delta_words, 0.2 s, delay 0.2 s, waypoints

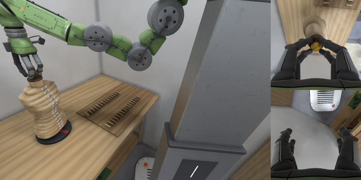R 456 437 695, 0 100 0, -100 0 5, 126, tips 18 -74 147, 18 74 147, -18 74 147, -18 -74 147. L -426 264 501, 0 100 0, 89 0 -46, 18, tips 19 17 147, 18 -17 146, -18 -17 147, -18 17 147. Base. Camera 637, 4 53 85, 100 -8 0

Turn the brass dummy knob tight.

R away 1 L right 1 ccw 26 open 1t500500500i500500500m500500500r500501500 B499499500
